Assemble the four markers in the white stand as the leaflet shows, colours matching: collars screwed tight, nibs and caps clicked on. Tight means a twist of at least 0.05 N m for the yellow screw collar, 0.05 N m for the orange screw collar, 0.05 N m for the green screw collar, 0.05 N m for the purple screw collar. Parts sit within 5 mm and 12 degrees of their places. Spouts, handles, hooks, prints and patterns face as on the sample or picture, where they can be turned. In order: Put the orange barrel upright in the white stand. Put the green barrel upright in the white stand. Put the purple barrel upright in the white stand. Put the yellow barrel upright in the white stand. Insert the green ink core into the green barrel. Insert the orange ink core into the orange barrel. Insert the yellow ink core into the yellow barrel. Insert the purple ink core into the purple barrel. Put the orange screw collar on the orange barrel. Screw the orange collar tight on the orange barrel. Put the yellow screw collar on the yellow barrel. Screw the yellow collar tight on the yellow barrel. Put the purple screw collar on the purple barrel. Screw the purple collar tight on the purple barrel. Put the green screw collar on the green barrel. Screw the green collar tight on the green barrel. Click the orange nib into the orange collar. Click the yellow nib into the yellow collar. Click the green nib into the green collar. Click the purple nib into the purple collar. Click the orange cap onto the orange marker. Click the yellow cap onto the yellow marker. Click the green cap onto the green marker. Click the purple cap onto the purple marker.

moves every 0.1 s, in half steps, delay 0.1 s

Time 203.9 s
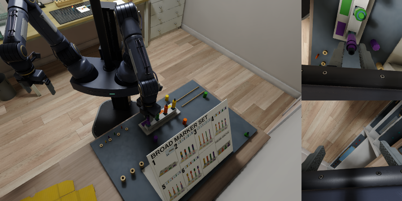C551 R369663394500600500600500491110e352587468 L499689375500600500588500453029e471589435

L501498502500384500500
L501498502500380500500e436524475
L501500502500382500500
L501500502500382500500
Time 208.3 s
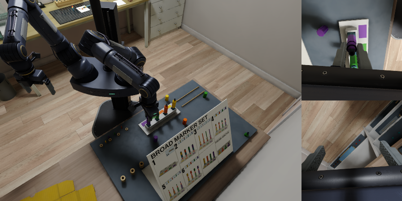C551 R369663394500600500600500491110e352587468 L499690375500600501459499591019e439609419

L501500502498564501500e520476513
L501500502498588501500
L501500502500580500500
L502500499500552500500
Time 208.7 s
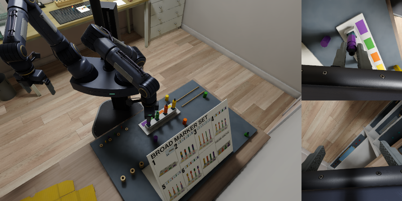C551 R369663394500600500600500491110e352587468 L499690375500600500500500600019e443604422

L502500499500540500500
L501500502498536501500
L501500502498536501500e510490507
L500500500500540500500
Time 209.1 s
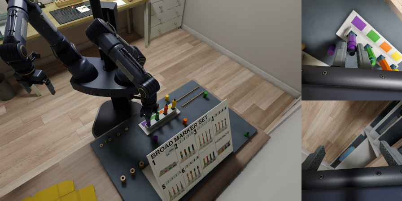C551 R369663394500600500600500491110e352587468 L499690375500600500536500593019e448600425

L500500500500566500500
L501500502498594501500
L501500502498608501500e554468528
L500500500500604500500
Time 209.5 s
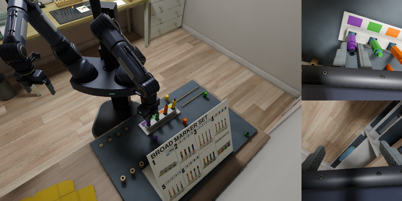C551 R369663394500600500600500491110e352587468 L499690375500600500579500562019e456595429

L500500500500582500500
L501498502498556501500
L501498502498540501500
L500500500500536500500
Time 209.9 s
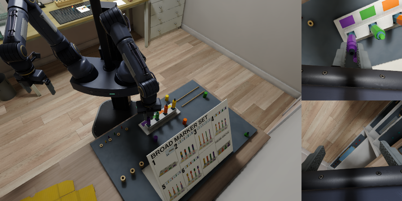C551 R369663394500600500600500491110e352587468 L499690375501600500599499512019e463591433

L500500500500536500500e513498502
L501498502500540500500
L501500502498564501500
L501500502499592502500
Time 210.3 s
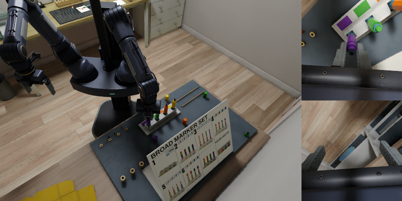C551 R369663394500600500600500491110e352587468 L499690375501600500598499482019e468590434

L501500502500606500500e550490515
L501500502500612500500
L501500502500610500500
L501500502500610500500e541498511
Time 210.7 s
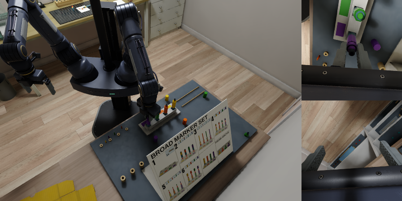C551 R369663394500600500600500491110e352587468 L499690375500600500558500419019e480588438

L501500502500610500500
L501500502500612500500
L501500502498610501500
L501498502498606501500e524502505
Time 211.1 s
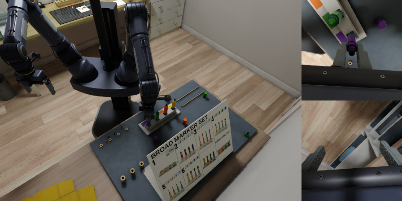C551 R369663394500600500600500491110e352587468 L499690375500600500483500402019e488588440

L501498502500582500500
L498498501500552500500
L499498502500538500500
L501498502500536500500
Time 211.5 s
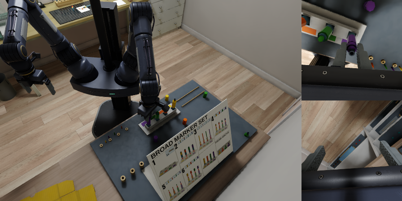C551 R369663394500600500600500491110e352587468 L499690375500600500438500422019e490589440

L501498502500538500500
L501500502498538501500
L501500502498548501500
L501500502500554500500
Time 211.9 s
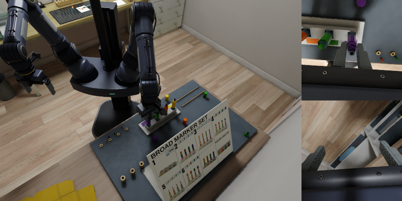C551 R369663394500600500600500491110e352587468 L499690375500600500416500445019e492589441

L501498502500538500500
hold
hold
hold
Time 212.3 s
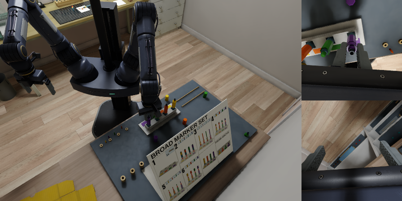C551 R369663394500600500600500491110e352587468 L499690375499600500406499465019e494589441

L499498502500500500510
hold
hold
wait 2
L501500502
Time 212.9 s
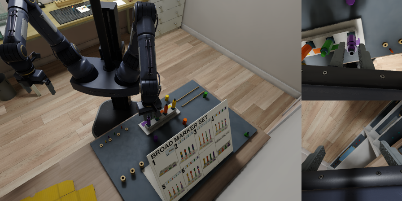C551 R369663394500600500600500491110e352587468 L499690375499600500406499465029e494589441

L500500500500484500500
L500498500500456500500
L501498502500424500500e480498495
L499498502500400500500
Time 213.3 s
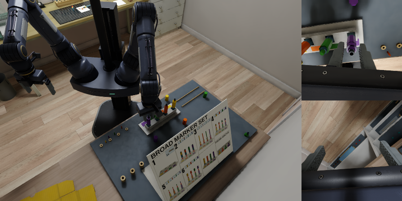C551 R369663394500600500600500491110e352587468 L499690375499600500415499447029e492589440

L499498502499382498500
L499498502499378498500e466498491
L501500502500378500500
L500500500500378500500
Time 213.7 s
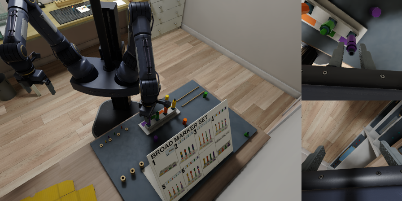C551 R369663394500600500600500491110e352587468 L499690375500600500472500404029e487588440

L500498500500376500500e457502488
L501498502500378500500
L501498502500378500500e445506483
L501498502500378500500
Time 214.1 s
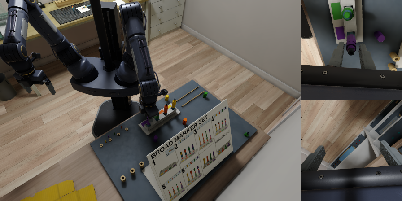C551 R369663394500600500600500491110e352587468 L499690375500600500565500424029e476589437

L499498502500378500500
L501500502500380500500e439516476
L501500502500378500500
L501500502500380500500
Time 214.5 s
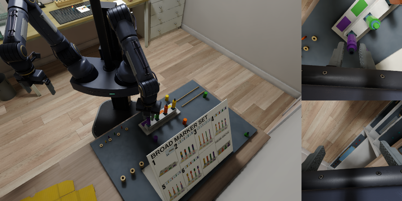C551 R369663394500600500600500491110e352587468 L499690375500600500600500491029e466591434

L501498504500378500500e435530471
L501498504500380500500
L499500502500378500500
L501500502500380500500e444540466
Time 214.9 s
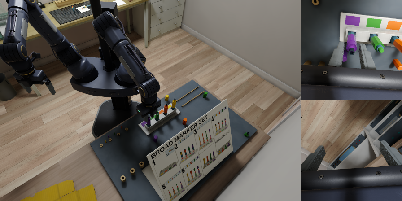C551 R369663394500600500600500491110e352587468 L499690375500600500562500579029e450598427

L501500502500380500500
L501500502500380500500
L501500502500380500500e456550469
L501498502500380500500
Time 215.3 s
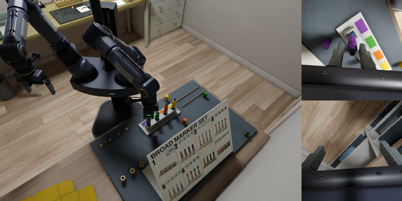C551 R369663394500600500600500491110e352587468 L499690375500600501479499598029e440608420

L501498502500378500500e462554469
L501500504500378500500
L501500502500378500500
L501500502500380500500e476550474
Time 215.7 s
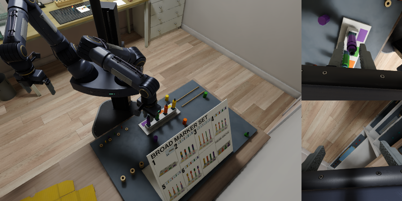C551 R369663394500600500600500491110e352587468 L499690375500600501412499547029e433618414

L501500502500388500500
L501500502500408500500
L501498502500438500497e490526488
L501498502500468500500
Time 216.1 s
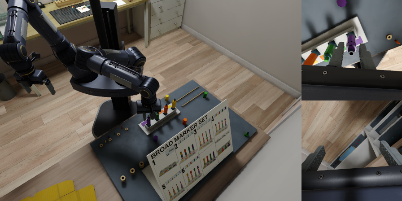C551 R369663394500600500600500491110e352587468 L499690375500600500402500481029e430625411

hold
hold
L501500502500502500497
hold
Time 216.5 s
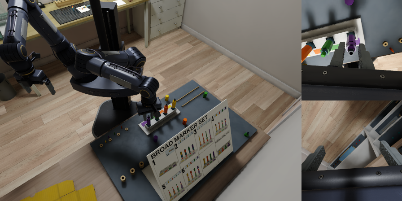C551 R369663394500600500600500491110e352587468 L499690375499600500405500468023e430627410

L501500502500500500497
hold
L501498502498500501497
hold
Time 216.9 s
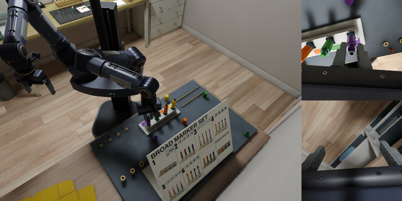C551 R369663394500600500600500491110e352587468 L499690375500600500405500468019e430627410

hold
hold
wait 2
L501500502500528500500
L501500502500556500500
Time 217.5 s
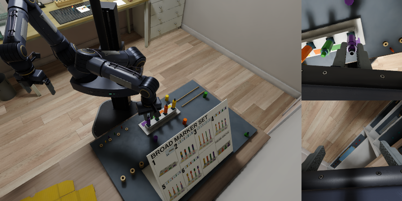C551 R369663394500600500600500491110e352587468 L499690375499600500405499468019e429627410

L501500502500582500500e510470514
L502500501500602500500
L501500502500608500500e518460520
L501500502498612501500
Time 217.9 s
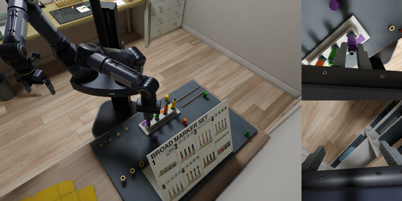C551 R369663394500600500600500491110e352587468 L499690375500600501405500532019e433618414

L501500502500610500500
L502500501500610500500e530458523
L502500501500610500500
L502500501500604500500
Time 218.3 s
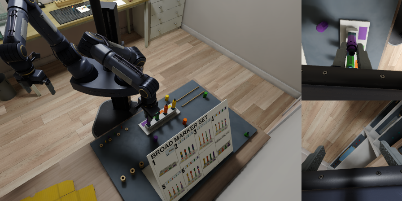C551 R369663394500600500600500491110e352587468 L499690375500600501457499590019e439609419

L502500501500580500500e526470517
L501500502498554501500
L501500502498538501500
L501500502500536500500
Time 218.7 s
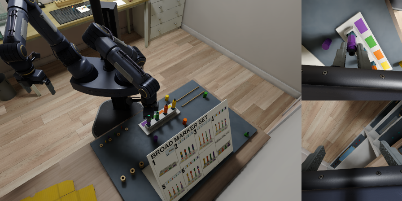C551 R369663394500600500600500491110e352587468 L499690375500600500508500600019e444603423

L500500500500536500500
L500500500500542500500
L502500501500566500500e527480515
L502500501498592501500
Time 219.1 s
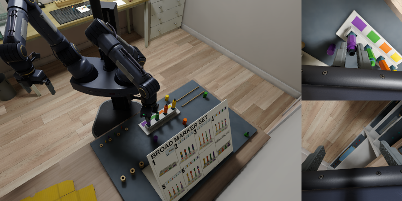C551 R369663394500600500600500491110e352587468 L499690375500600501538499593019e449600425

L501500502498606501500e549468525
L500500500500610500500
L500500500500612500500
L500500500500612500500e559476524
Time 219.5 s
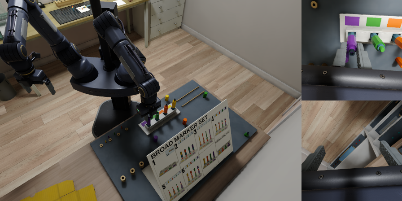C551 R369663394500600500600500491110e352587468 L499690375501600501591499541019e460593431

L501500502498610501500
L501500502498610501500e554484520
L501500502500610500500
L500500500500606500500
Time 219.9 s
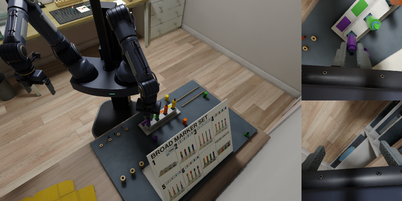C551 R369663394500600500600500491110e352587468 L499690375500600500593500463019e471589435

L500500500500592500500
L501500502500574500500
L501500502500558500500e519500507
L501500502498548501500
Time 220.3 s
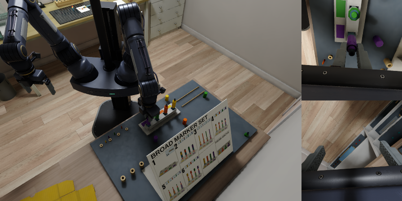C551 R369663394500600500600500491110e352587468 L499690375500600500553500415019e479589437

L501500502498542501500
L501500502500540500500
L501500502500542500500
L498500501500542500500
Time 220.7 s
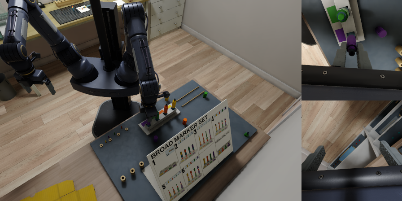C551 R369663394500600500600500491110e352587468 L499690375500600500523500403019e483589438

L499498502500542500500
L499498502498542501500
L501500502498544501500e507498502
L501498502500540500500
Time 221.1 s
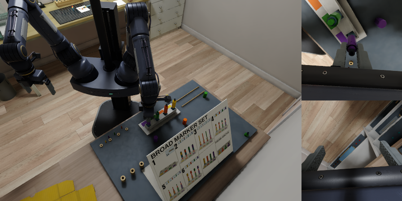C551 R369663394500600500600500491110e352587468 L499690375500600500496500400019e486589439

L498498501500530500500
L498498501500520500500
L499498502498516501500
L501498502498514501500
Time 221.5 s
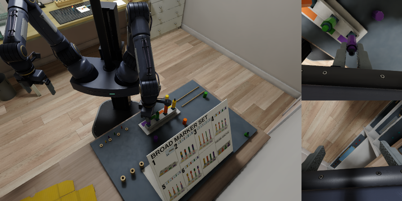C551 R369663394500600500600500491110e352587468 L499690375500600500473500404019e486588439

L501498502500514500500
L500498500500514500500
L498498501500514500500
L498498501500514500500
